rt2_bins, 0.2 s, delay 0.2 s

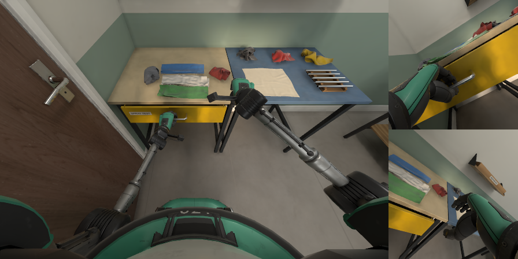R 545 -162 917, 42 -7 -91, 89 -15 42, 62, tips 14 8 124, 21 85 125, 4 86 126, -12 86 122, -28 88 109. L 594 113 699, 59 -18 -79, -80 1 -60, 2, tips 16 -41 123, 22 -58 125, 5 -57 124, -13 -55 122, -27 -60 110. Base. Head 0 50. Camera 124 0 1298, 55 0 -83, 0 -100 0

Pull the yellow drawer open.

0 128 128 128 128 128 128 90 128 128 128 128 128 128 128 128 128 128 128 128 128 128 128 109 128 128 129 134 127 255 128 128 128 128 128 128 128 128 128 128 128 128 128 128 128 128 128 128 128 128
